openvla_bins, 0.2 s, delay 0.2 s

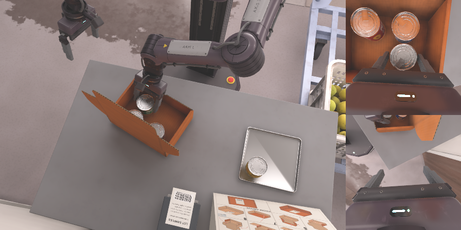R -284 -222 992, -9 52 85, -53 70 -48, 110. L -101 -45 1178, -22 67 71, -84 -50 22, 79. Base. Camera 1119, -2 -36 -93

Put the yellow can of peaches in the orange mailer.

128 128 128 128 128 128 255 140 124 94 128 125 124 183 128 128 128
